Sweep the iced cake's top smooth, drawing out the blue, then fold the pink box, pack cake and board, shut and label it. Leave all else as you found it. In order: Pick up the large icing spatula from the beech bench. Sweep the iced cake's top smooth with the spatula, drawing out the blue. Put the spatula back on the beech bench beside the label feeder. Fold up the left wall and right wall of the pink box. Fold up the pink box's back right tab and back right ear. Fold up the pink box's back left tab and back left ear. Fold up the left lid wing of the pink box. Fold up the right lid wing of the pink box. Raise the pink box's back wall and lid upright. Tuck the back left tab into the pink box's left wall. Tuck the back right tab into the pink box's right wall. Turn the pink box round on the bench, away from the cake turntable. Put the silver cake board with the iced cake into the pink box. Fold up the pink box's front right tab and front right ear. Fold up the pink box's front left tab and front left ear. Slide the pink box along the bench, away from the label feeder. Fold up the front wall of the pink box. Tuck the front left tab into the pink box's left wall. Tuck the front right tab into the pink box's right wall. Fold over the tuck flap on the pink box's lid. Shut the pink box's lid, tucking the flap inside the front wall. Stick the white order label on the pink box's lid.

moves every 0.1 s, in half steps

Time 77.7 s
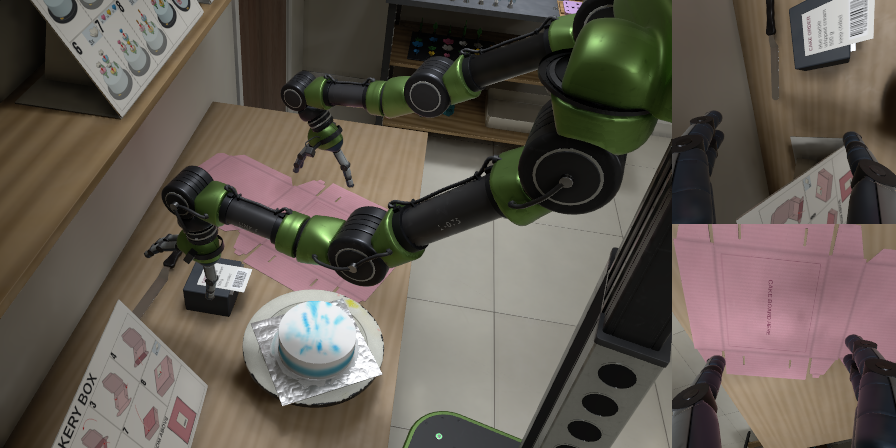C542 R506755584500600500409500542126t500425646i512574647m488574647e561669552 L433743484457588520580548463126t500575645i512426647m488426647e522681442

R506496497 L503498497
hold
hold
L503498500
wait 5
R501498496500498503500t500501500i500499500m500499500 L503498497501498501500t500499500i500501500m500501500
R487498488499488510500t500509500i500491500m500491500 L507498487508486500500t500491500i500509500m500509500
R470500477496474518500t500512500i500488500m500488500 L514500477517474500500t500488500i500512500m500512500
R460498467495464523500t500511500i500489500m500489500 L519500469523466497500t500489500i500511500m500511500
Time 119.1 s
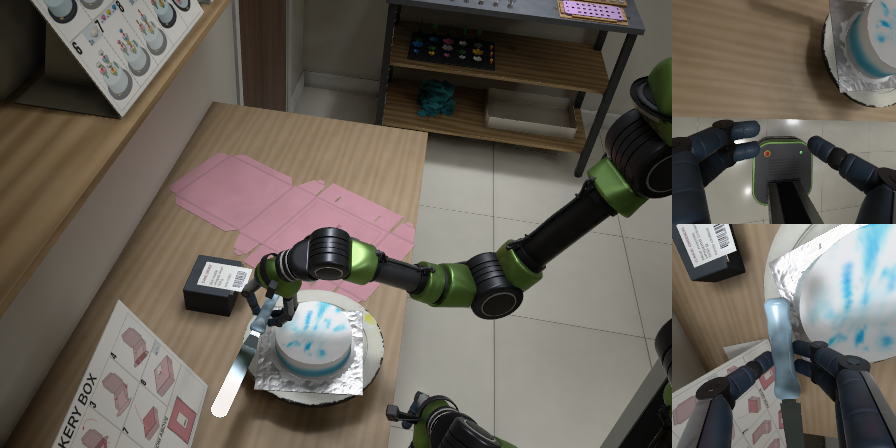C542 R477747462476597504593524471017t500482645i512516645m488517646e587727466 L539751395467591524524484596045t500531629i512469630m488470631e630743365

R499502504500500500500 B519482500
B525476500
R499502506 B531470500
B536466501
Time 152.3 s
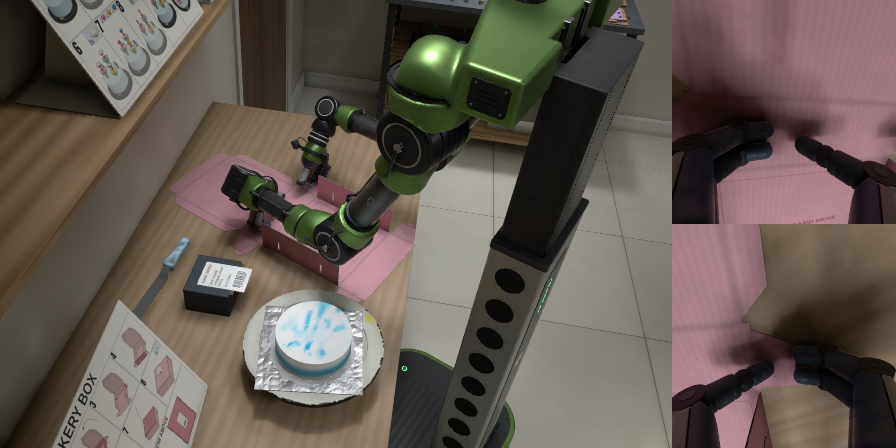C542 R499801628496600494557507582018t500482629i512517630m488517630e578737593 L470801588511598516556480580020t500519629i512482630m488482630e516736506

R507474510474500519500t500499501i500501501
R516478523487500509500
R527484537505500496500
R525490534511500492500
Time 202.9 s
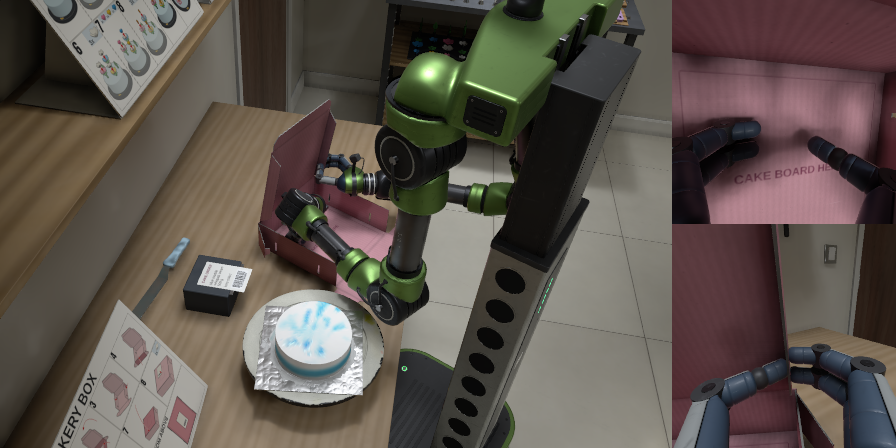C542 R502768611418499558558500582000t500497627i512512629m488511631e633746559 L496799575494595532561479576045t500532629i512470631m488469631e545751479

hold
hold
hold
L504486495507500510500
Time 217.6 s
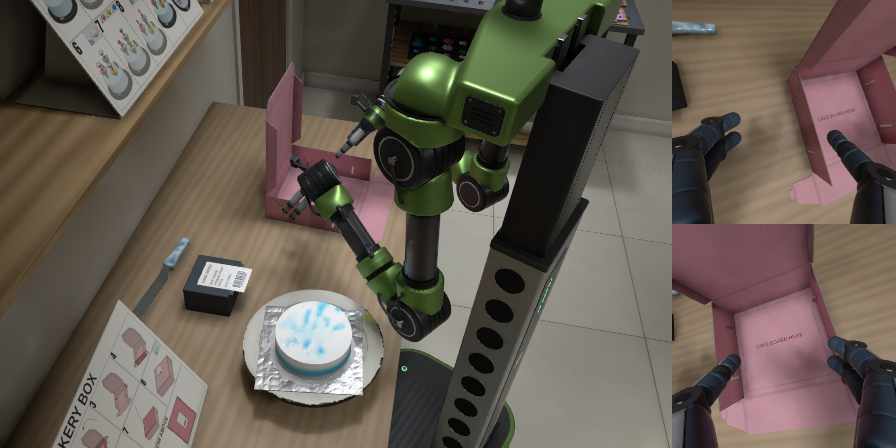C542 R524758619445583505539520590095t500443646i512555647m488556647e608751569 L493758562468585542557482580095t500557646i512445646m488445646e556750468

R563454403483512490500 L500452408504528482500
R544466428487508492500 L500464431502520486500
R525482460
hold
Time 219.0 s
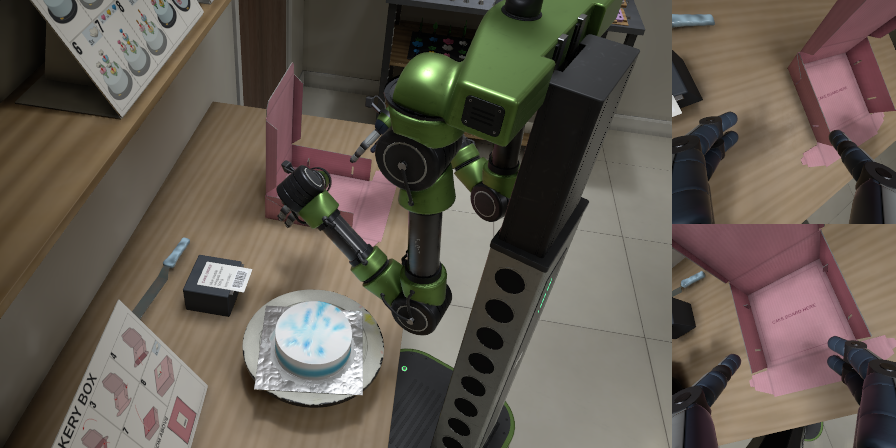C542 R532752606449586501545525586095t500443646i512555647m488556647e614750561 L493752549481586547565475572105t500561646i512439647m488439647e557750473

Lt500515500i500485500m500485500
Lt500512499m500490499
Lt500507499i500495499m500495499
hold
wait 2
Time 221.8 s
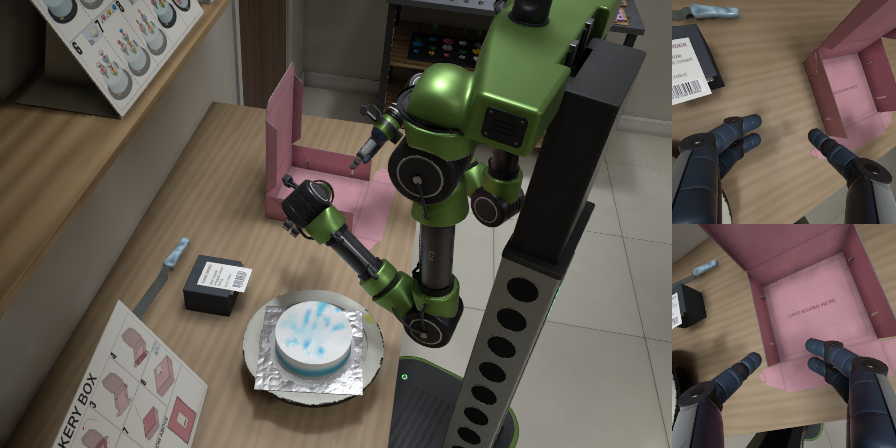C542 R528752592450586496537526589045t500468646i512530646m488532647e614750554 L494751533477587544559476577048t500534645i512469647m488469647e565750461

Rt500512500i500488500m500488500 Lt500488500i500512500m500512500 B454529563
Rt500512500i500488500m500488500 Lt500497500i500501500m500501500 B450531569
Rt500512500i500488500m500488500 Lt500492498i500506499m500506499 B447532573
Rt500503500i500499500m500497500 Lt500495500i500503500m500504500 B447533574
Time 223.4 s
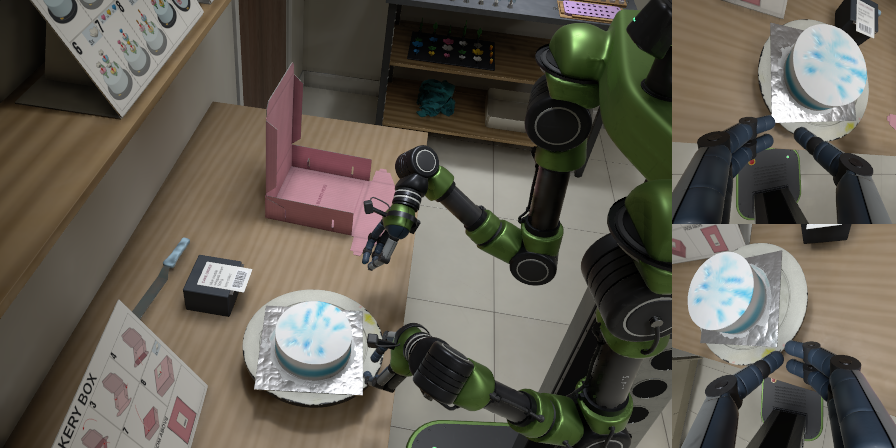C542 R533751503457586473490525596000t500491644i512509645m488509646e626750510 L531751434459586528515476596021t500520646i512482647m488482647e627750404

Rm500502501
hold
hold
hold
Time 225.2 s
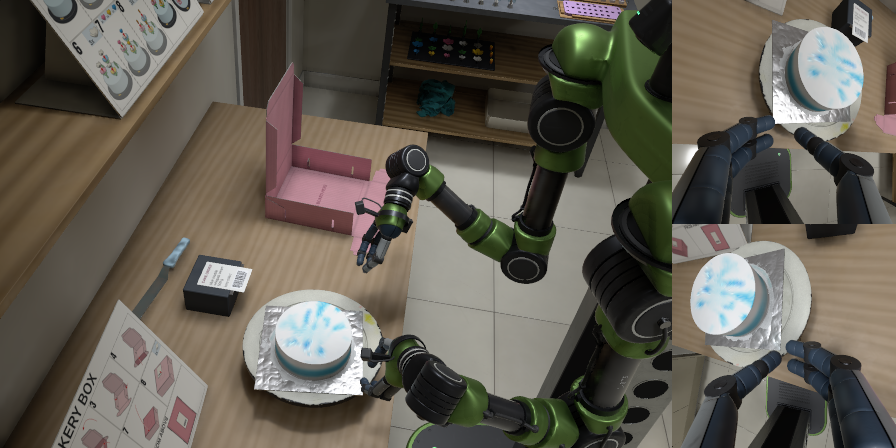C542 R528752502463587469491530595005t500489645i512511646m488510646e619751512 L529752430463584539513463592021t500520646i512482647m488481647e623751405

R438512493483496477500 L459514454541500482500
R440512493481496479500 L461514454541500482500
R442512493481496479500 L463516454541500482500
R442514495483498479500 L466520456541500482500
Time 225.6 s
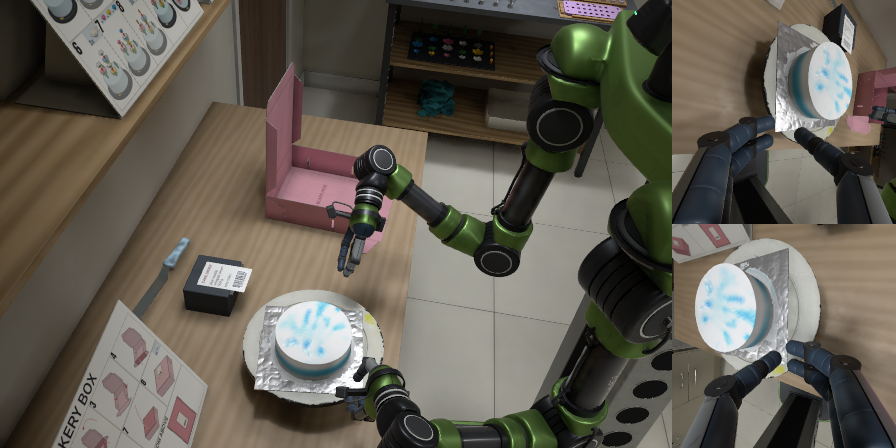C542 R518755500475587458494541591005t500489645i512511646m488510646e605751517 L522755423472576558508441581021t500520646i512482647m488481647e613751404

R442516495483498479500 L466526458541498482500
R442520493483498479500 L466532462539498480500
R445526491483496479500 L470540470539498482500
R451532491483496479500 L479548479539500482500
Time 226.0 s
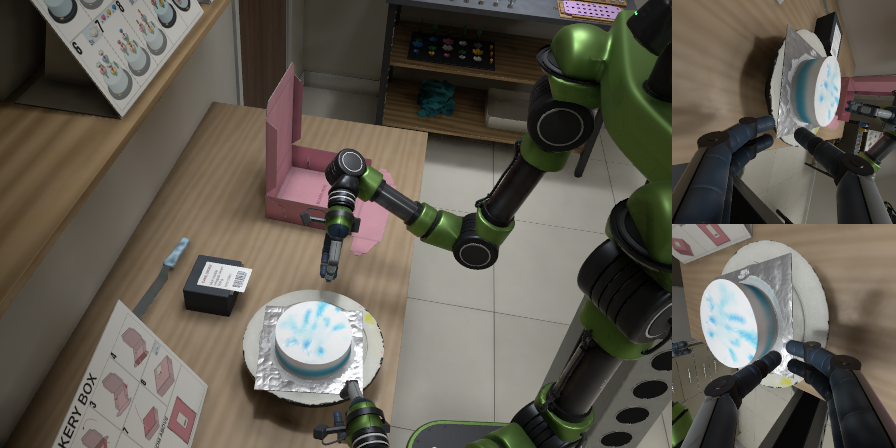C542 R508758499487585449498551586005t500489645i512511646m488510646e593749520 L516760417480563575500423564021t500520646i512482647m488481647e605751400

R463542490483498481500 L487554491537500482500
R475550489485498483500 L494556500533500484500
R487556487489498489500 L500558506523498489500
R495558486 L503556510512498495500
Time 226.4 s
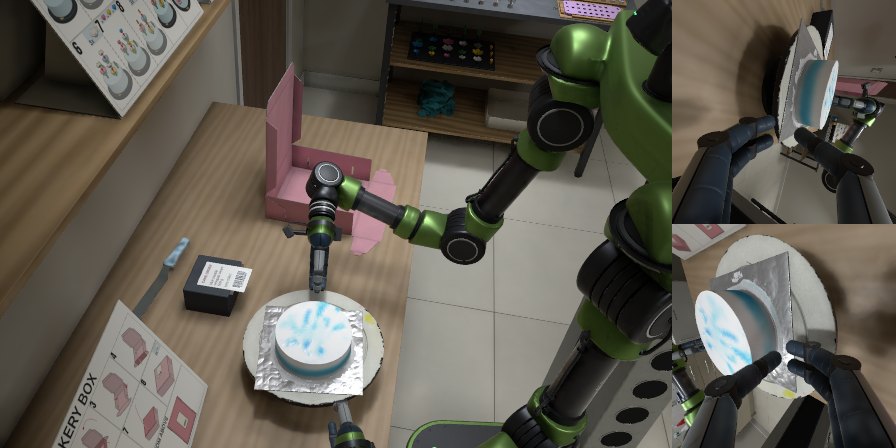C542 R503766497497581442502558581005t500489645i512511646m488510646e587747521 L514769416485548586493412548021t500520646i512482647m488481647e601750398

R499558488 L503554512
R501554488 L503548512
R501536482 L502532508
R501518476 L502516504
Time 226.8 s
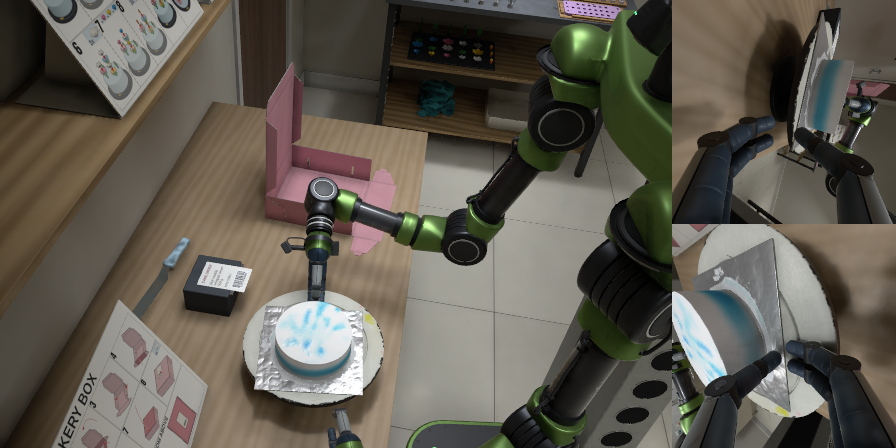C542 R502775495498581441503559581004t500489645i512510646m488509646e588747521 L514777418485547587492412546021t500520646i512482647m488481647e601750398

R502508470i500501501
R502506464
R502506458i500503502m500503502
R501506452i500504502m500504502
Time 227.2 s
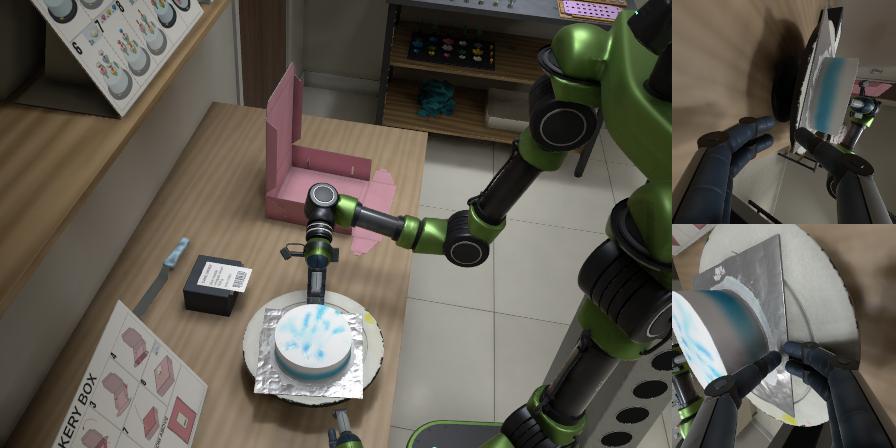C542 R502775490498581441502559581002t500489645i512508645m488508645e588747519 L514778418485547587492412546021t500520646i512482647m488481647e601750398

R501506448m500505502
R503506448i500505502
R504506456m500506502
R502504466i500506503
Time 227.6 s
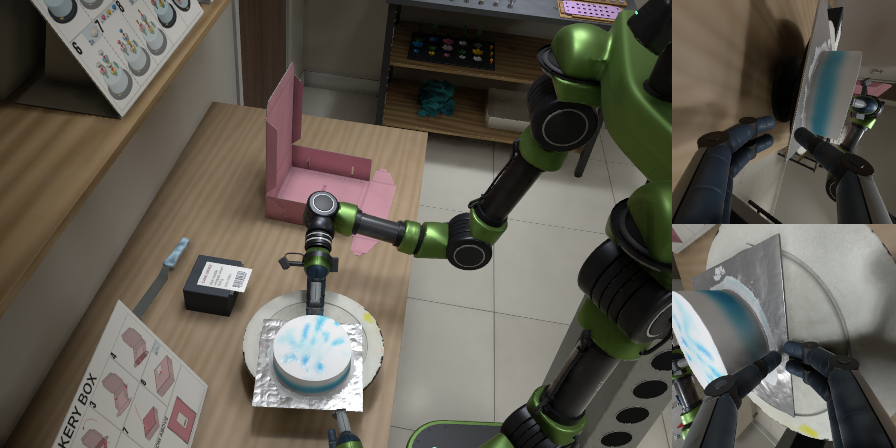C542 R502775482498581441502559581003t500489645i512508646m488508646e589748517 L514778418485547587492412546021t500520646i512482647m488481647e601750398

R503498490i500506503m500506503
R505490510i500506503m500506503
R505490516
Ri500506502m500505502
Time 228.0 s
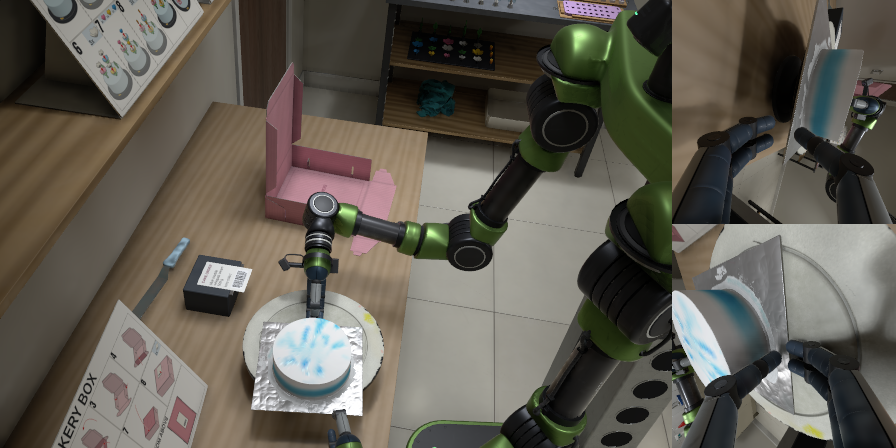C542 R502774482498581441503559581006t500489645i512512648m488512648e589748517 L514778418485547587492412546021t500520646i512482647m488481647e601751398

Ri500504501
hold
Ri500501500m500501500
hold
Ri500499499m500500499
Ri500498499m500498499
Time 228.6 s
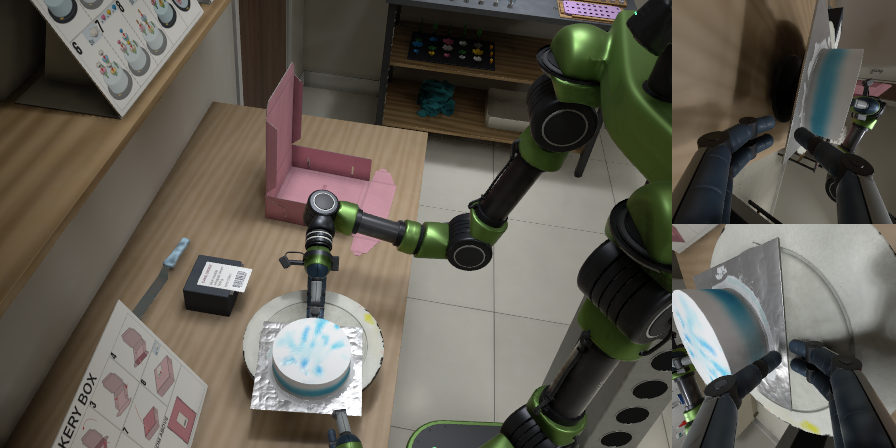C542 R502774483498581441503559581008t500489645i512514648m488514648e589748517 L514778418485547587492412546021t500520646i512482647m488481647e601750398

R483490515494504500500t500492500i500505499m500505499 L500500506500502500500
R450476541482512503500m500505499 L501502514
R426468570470518506500t500493500 L499504526500504500500
R417472595464522506500 L500504536500502500500
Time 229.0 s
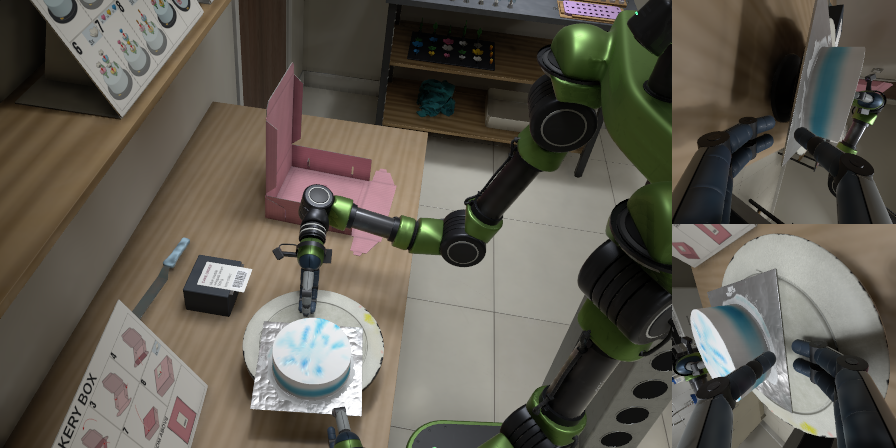C542 R496771488494576435506565575019t500482645i512518647m488517647e584746520 L514778420486547587492412546021t500520646i512482647m488481647e601750398

R422480610462524508500 L502500540
R428488620462524508500 L506498540
R438506615462524508500 L506498530t500494500i500505500m500506500
R445528601462524508500
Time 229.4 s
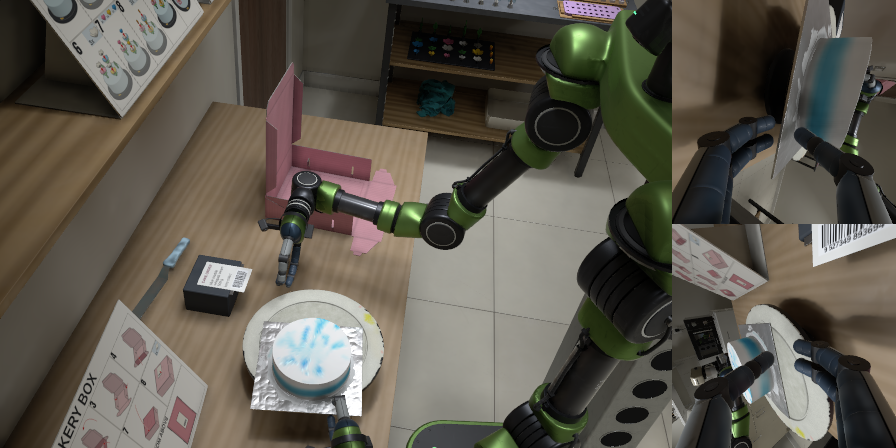C542 R482768506482559421512581558021t500481646i512519647m488518647e575741529 L514778426486547587492412547020t500519646i512482647m488482647e603751400

R460538572468520506500 Li500505500
R476528541 Lt500494500i500505500m500506500
Lt500494500i500505500m500506500
Lt500494500i500505500m500506500
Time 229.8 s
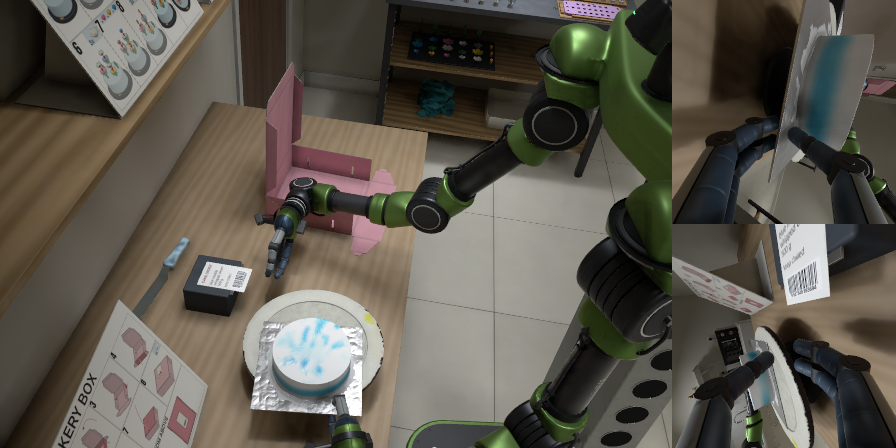C542 R476773516474547416514588545021t500481645i512519647m488518647e569736535 L514779427486547587492412546006t500512646i512488647m488489647e603751400

Lt500499500i500506500m500506500
Li500506500m500505500
Lt500493497i500503498m500504498
Lt500484493i500508496m500509495
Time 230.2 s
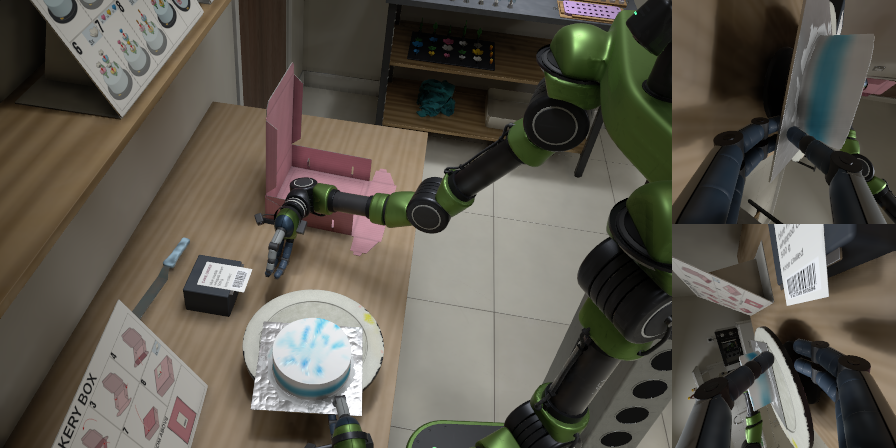C542 R477773516473547416514588545021t500481645i512519647m488518647e569737535 L514779427486547587492412546001t500511646i512493647m488493647e603751400

Lt500477488i500513493m500515492
L502498500t500477487i500515492m500517491
Lt500478488i500516492
Lm500518491
R502498498
Lt500480489
R502498498
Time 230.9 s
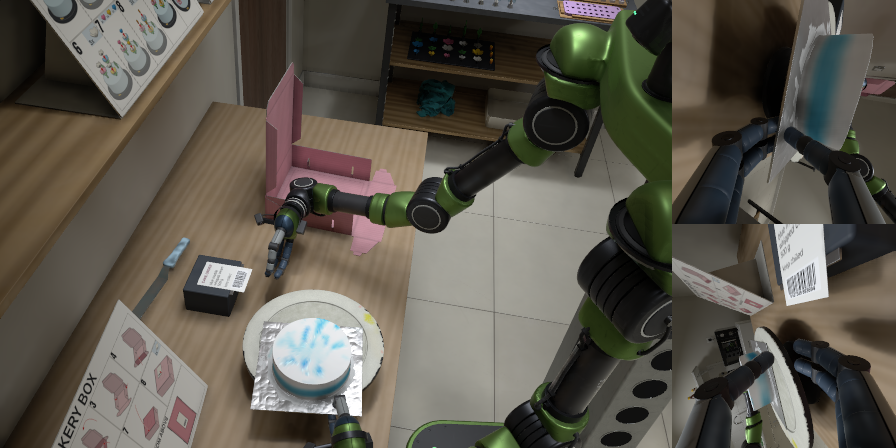C542 R477773516473547416514588545021t500481645i512519647m488518647e569737535 L514778427486547587492412546000t500508645i512493646m488493647e603751400

R502496496
hold
hold
hold
L502494498
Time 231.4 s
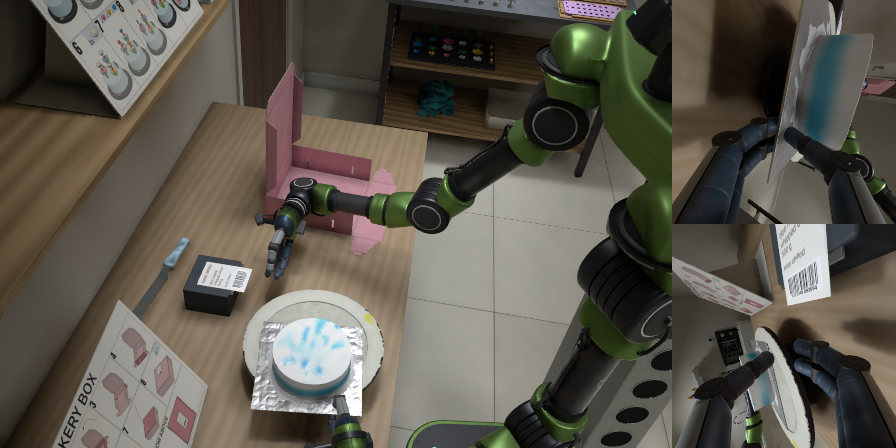C542 R476773515473547416514588545021t500481645i512519647m488518647e569737535 L514778427486547587492412546000t500508645i512493646m488493647e603751400

L502488498
L502478498
L502470498
L502470500
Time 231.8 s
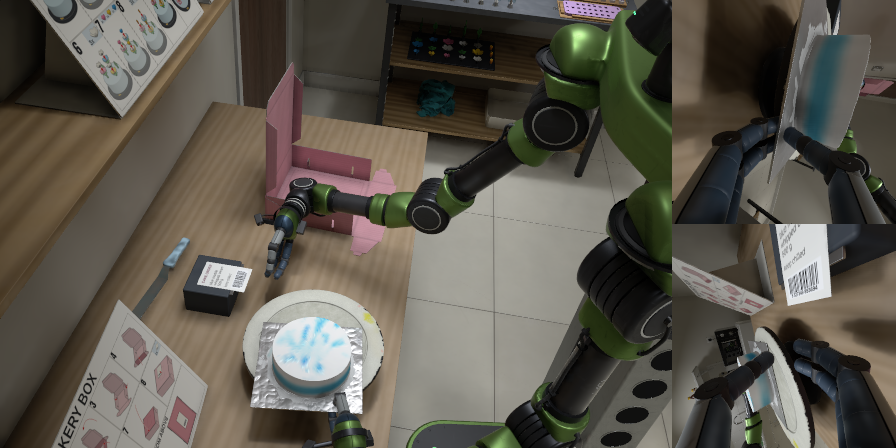C542 R476773515473547416514588545021t500481645i512519647m488518647e569737535 L514775427486547587492412546000t500507644i512493646m488493647e604751400

L502470500
L500478502
L496486506t500481491i500517492m500519490
L493494516
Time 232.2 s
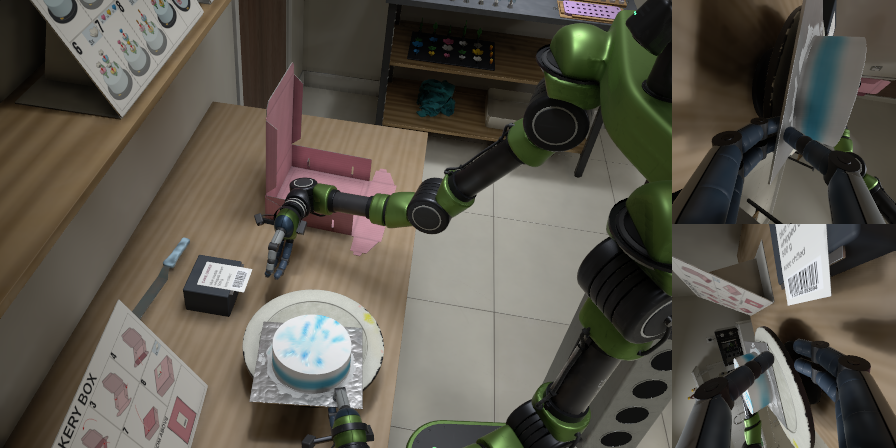C542 R477773515473547416514588545021t500481645i512519647m488518647e569737535 L514772428486547587492412546000t500507644i512493646m488493647e604751401

L487496527
L482498537
L478498543
L473498552
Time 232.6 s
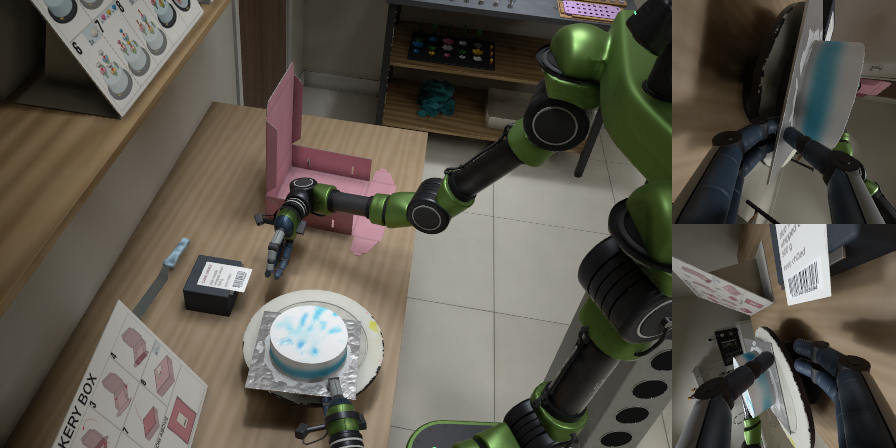C542 R476773515473547416514588545021t500481645i512519647m488518647e569737535 L511772434486547587492412546000t500507645i512493647m488492647e603751401

L471498556
L471498558
L471496558
L471496556
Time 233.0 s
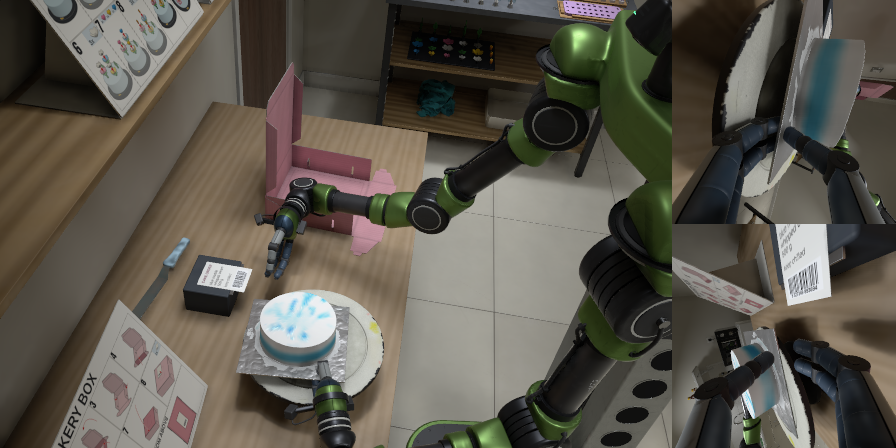C542 R476773515473547416514588545021t500481645i512519647m488518647e569737535 L505772444486547587492412546000t500507645i512493646m488492647e599750401

L473498554
L478498545
L482498537
L487496527
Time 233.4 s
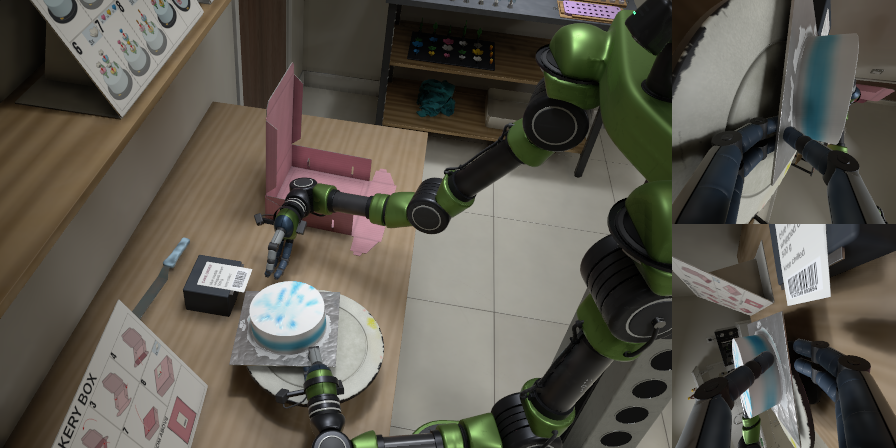C542 R476773515473547416515588545021t500481645i512519647m488518647e569737535 L501772452486547587492412546000t500507645i512492647m488493647e596750402

L491498519t500482491i500519490m500519490
L497498510
hold
hold
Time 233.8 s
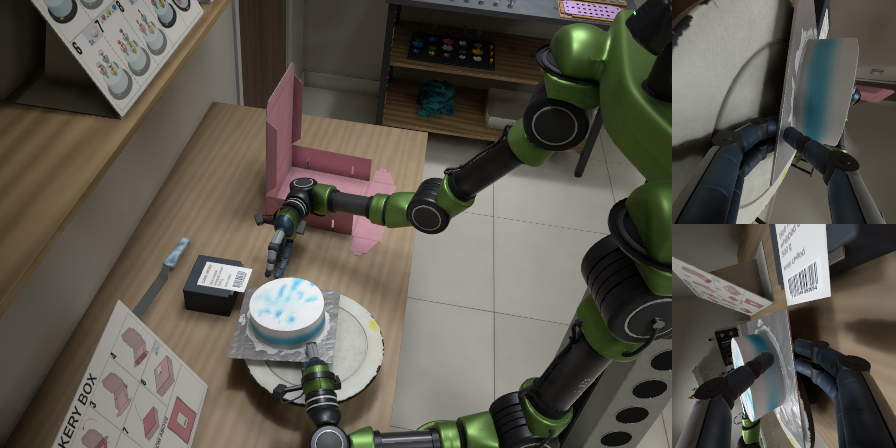C542 R476773515473547416515588545021t500481645i512519647m488518647e569737535 L500772453486547587492412546000t500507645i512492647m488493647e595750402

hold
hold
hold
L502496498
hold
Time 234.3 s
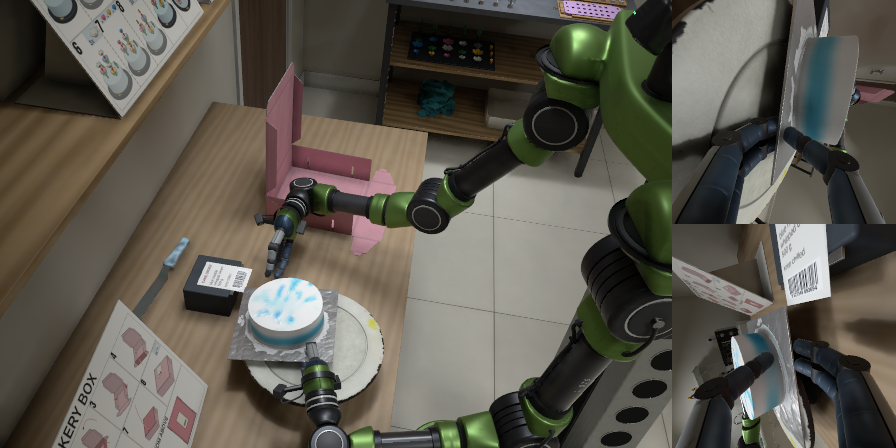C542 R476773515473547416514588545021t500481645i512519647m488518647e569737535 L500772453486547587492412546000t500507645i512492647m488493647e595750402

hold
hold
R506520494500504500500 L504498498
R507538488
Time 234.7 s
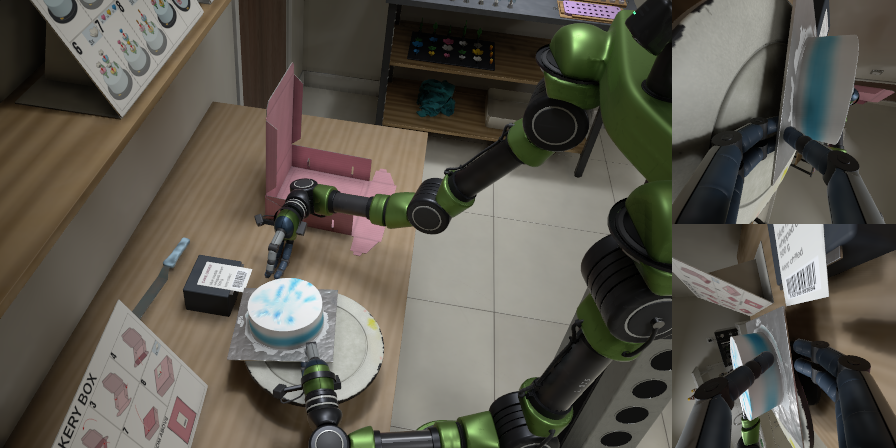C542 R477775515473547416515588545021t500481646i512519647m488518647e569737535 L500772453486547587492412546000t500507645i512492647m488493647e595750402

R509540477500504500500
R504524470
R502510462
R500502458
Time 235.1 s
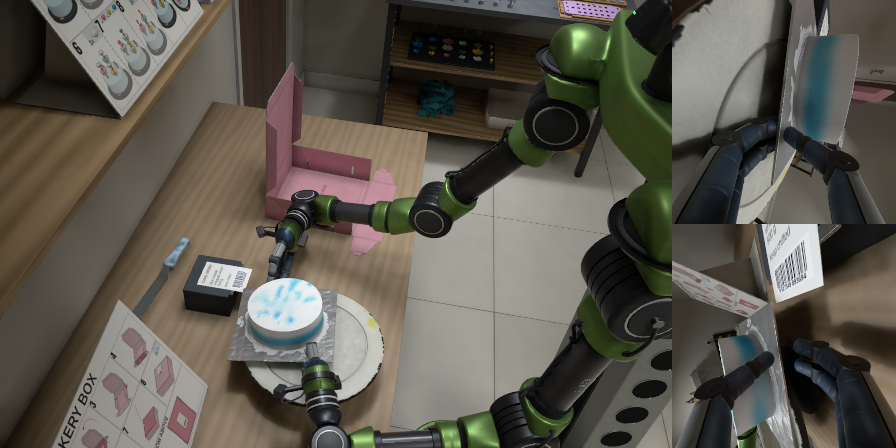C542 R477779510472547417515588545021t500481646i512519647m488518647e570738533 L500772453486547587492412546000t500507645i512492647m488493647e595750402

R500500458 Lt500483492i500519489
R500498464
R501498476
R501498486
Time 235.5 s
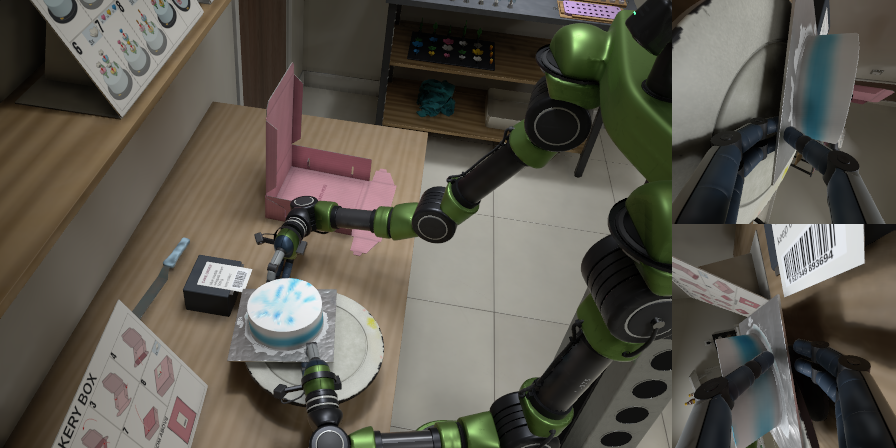C542 R477779505472547417516588545021t500481645i512519647m488518647e572739530 L500772453486547587492412546000t500507645i512492646m488493647e595750402

hold
Rt500504500i500495500m500496500
Rt500505500i500494500m500495500
Rt500505500m500495500
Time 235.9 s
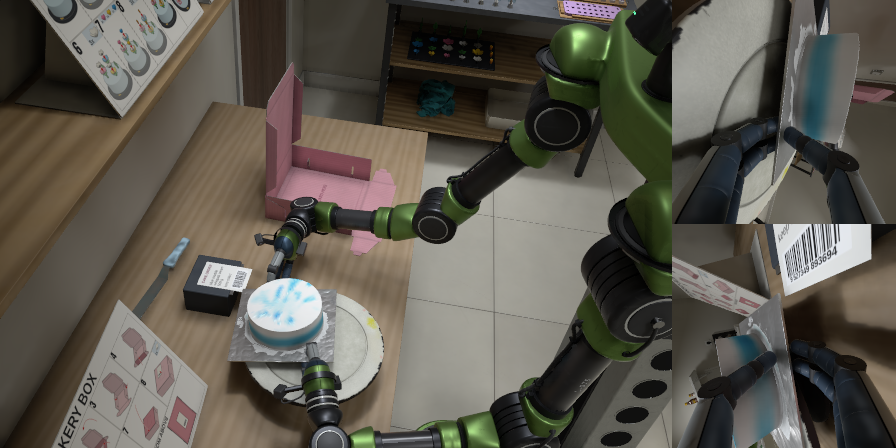C542 R477779504472547417516588545014t500484646i512515647m488515647e572739530 L500772453486547587492412546000t500507645i512492646m488493647e595750402

Rt500505500i500494500m500495500
Rt500505500i500494500m500495500
Rt500505500i500494500m500495500
Rt500500499i500494500m500495500
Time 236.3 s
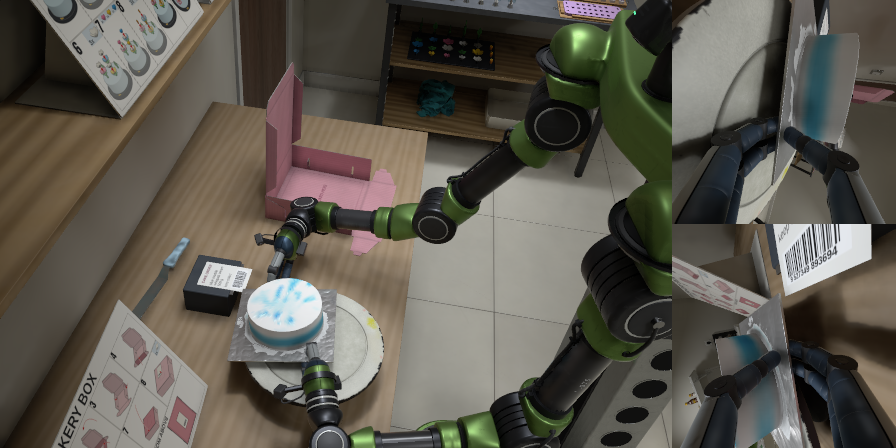C542 R477779504472547417515588544005t500488646i512509647m488510647e572739530 L500772453486547587492412546000t500507645i512492646m488493647e595750402

Rt500499500i500498500m500495500
Ri500499499m500495500
Rt500510496i500492496m500495497
Rt500519492i500486494m500490495
Rt500524488i500482491m500486492
Rt500521489i500482491
Rm500485492
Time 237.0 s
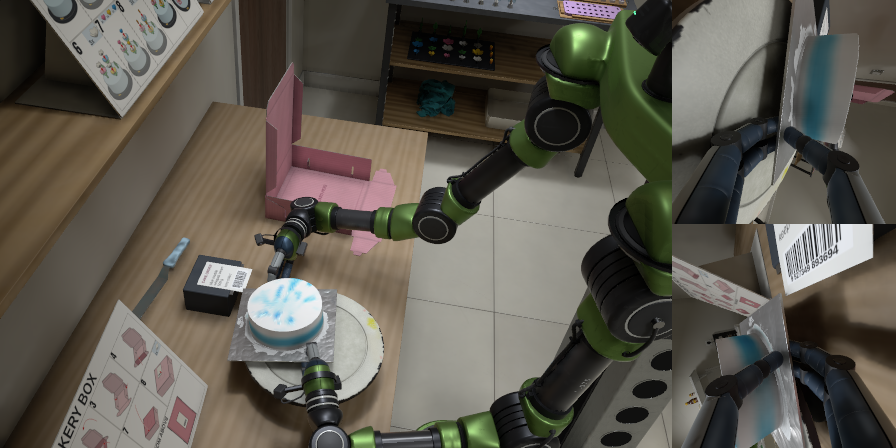C542 R477779504472547416516588544000t500491644i512508647m488506646e572739530 L500772453486547587492412546000t500507645i512492646m488493647e595750402

Rt500519490i500481491
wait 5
R502492500
R502486500 L502496498500502500500
R502474500 L502496498500504500500
R502464500
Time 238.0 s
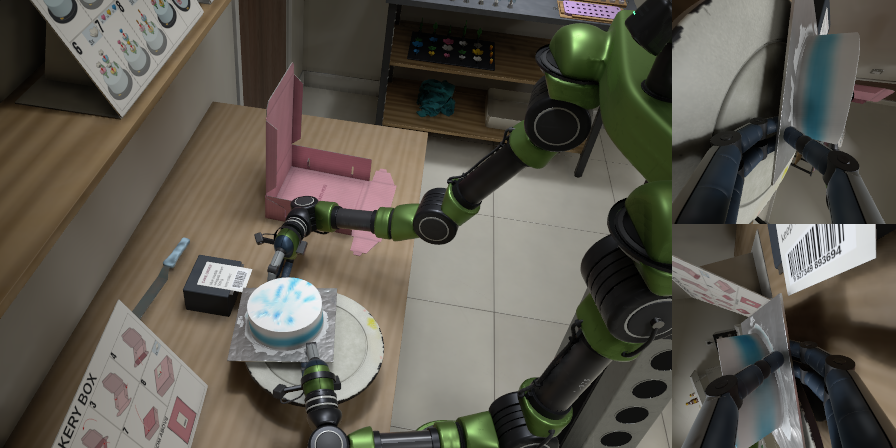C542 R477778504472547416516588544000t500492644i512508647m488506646e572740530 L500772453487547587492412546000t500507645i512492646m488493647e595750402

R502460500 L502492498
R502462500 L502486498498502502500t500484492i500520488m500519489
R502464500t500517492i500481490 L502482500
R502464500 L502480500
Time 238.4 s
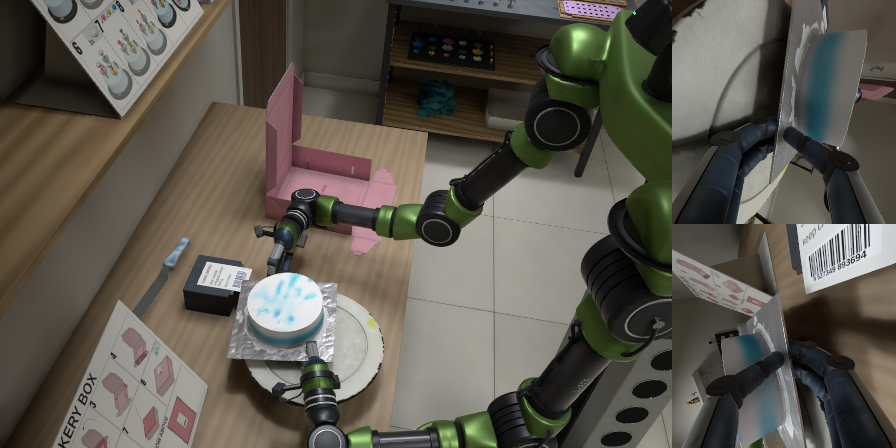C542 R477772504471547417516588545000t500492644i512507647m488507646e574741529 L500771453488547587494412546000t500507645i512492646m488493647e594750402

R502460500 L502472500
R504454500m500483491 L502460498
R504446500 L504448498
R504440500 L504440498
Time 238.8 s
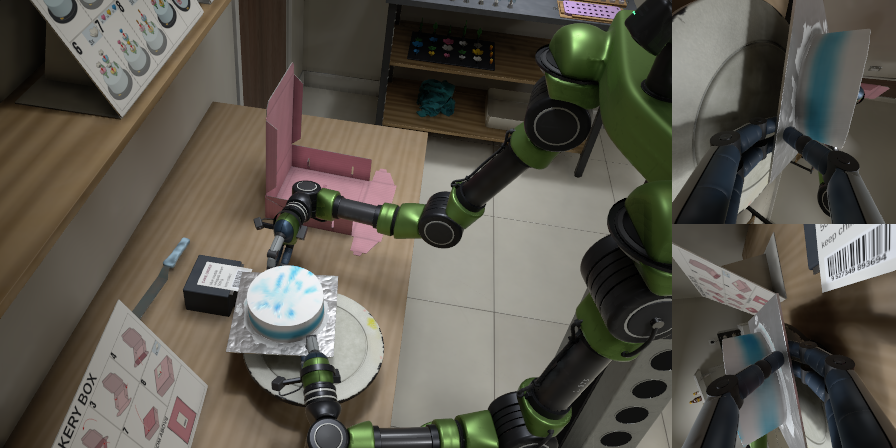C542 R477765504472547417516588545000t500492644i512507647m488507646e576742528 L500765453488547587494412547000t500507645i512491646m488493647e595750402

R502438500 L504438500
R502440500 L502442500
R502450500 L502450500
R502460500 L502460498
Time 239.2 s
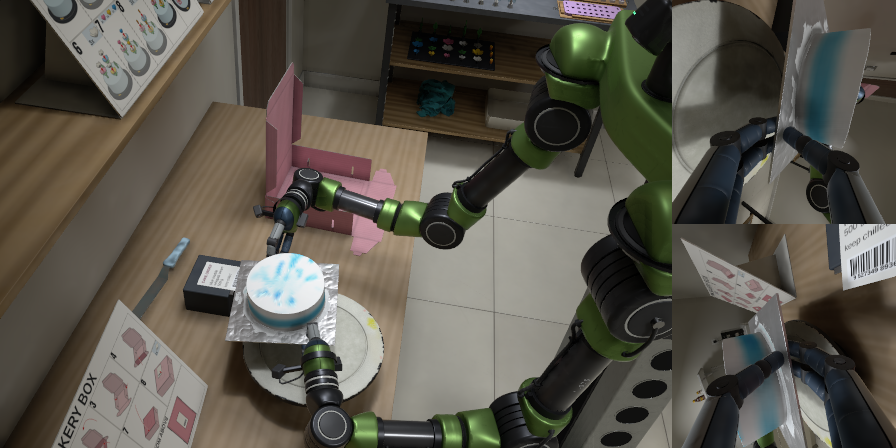C542 R477756504472547417515588545000t500492644i512507647m488507646e576742528 L500756453488547587494412547000t500507645i512491646m488493647e595750402

R502474500 L502474498
hold
hold
hold
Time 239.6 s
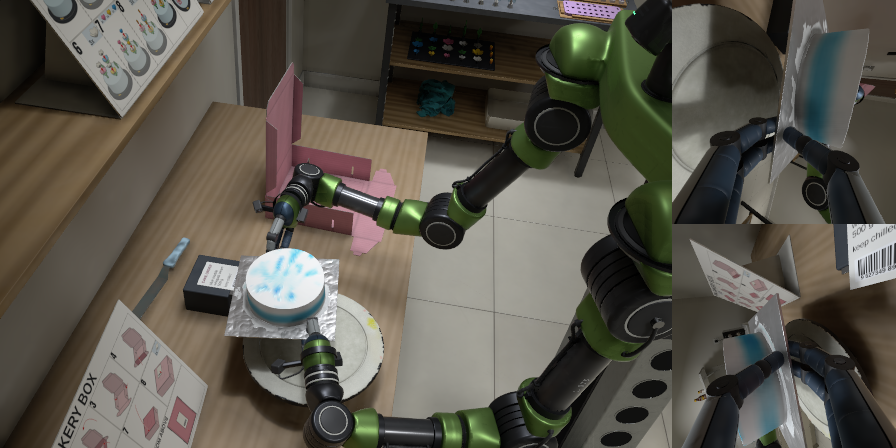C542 R477753504472547416515588544000t500492644i512507647m488507646e576742528 L500753453488547587494412547000t500507645i512491646m488493647e594750402

Lt500485493i500521488m500521488
hold
R504496500
hold
R506496498 L506498498
R510496493 L512498493
R517496487 L519496487
R529496480t500516492i500481489 L531496480500498500500
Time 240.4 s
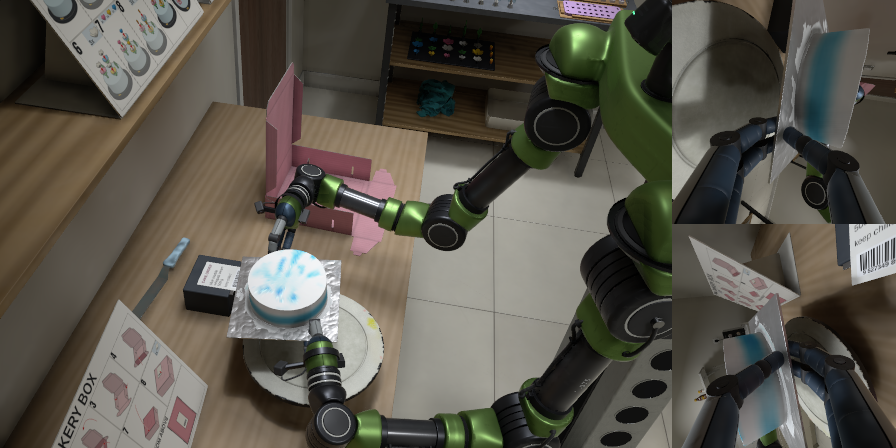C542 R478753503472547416516588544000t500492644i512507647m488507646e578743528 L502753452488547587494412547000t500507645i512491646m488493647e595750402

R539496472500498502500 L543496474
R550498465 L554498467
R558498459500496500500 L562498461498498500500
R562498455 L568498456498498500500
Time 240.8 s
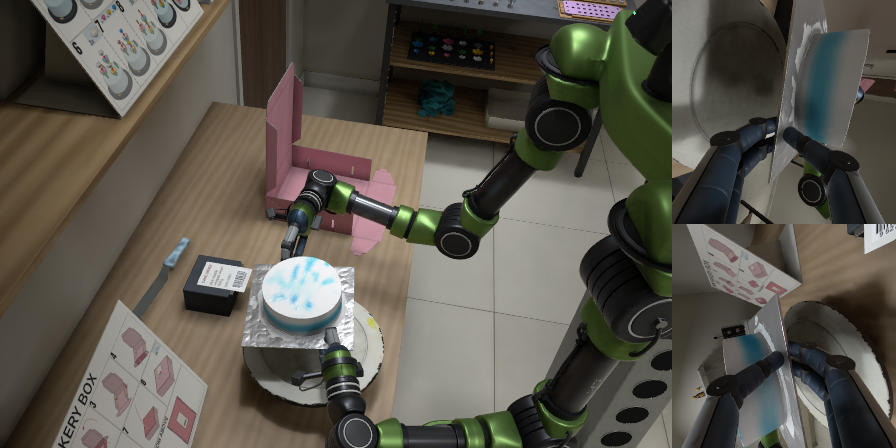C542 R486753497472547416515588545000t500492644i512507647m488507646e585746524 L510753447486547587493412547000t500507645i512492646m488493647e603751402

R564496455500496500500 L570498456
R562496457 L570498456500498500500
R558496459 L564498461500498500500
R550498463500498500500 L556498465
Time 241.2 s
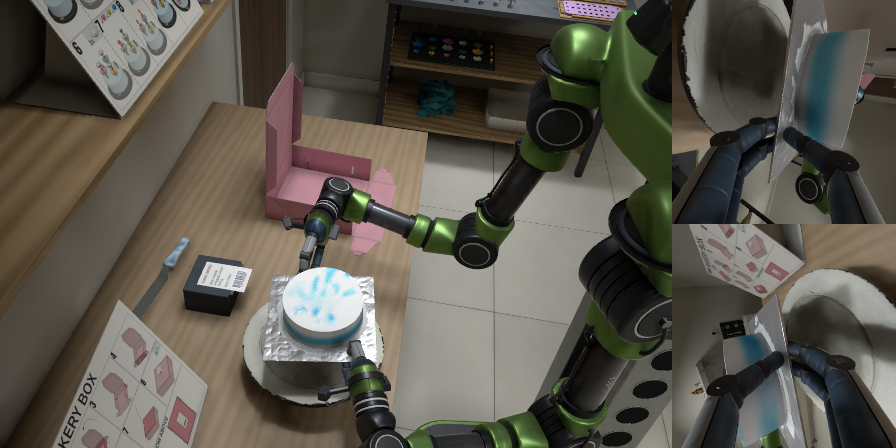C542 R496753490473547416514588545000t500492644i512507647m488507646e594749520 L521753440485547587492412546000t500507645i512492646m488493647e613751404

R541498472 L545498472500498500500
R531498480500498500500t500515493m500482490 L533498480
R519498489500498500500 L521498487
hold
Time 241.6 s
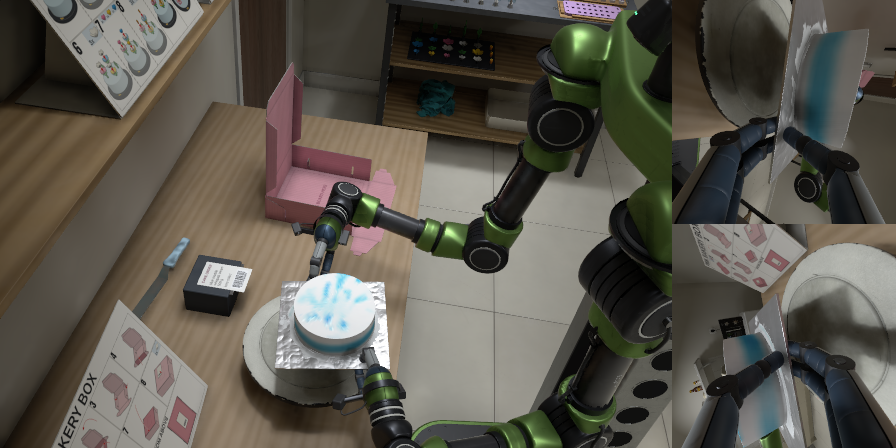C542 R501753487474547416514588545000t500492644i512507646m488507646e600750518 L526753437484547587492411546000t500507645i512492646m488493647e619751406

hold
hold
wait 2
L504498500498500500500 B500499500
B499497499
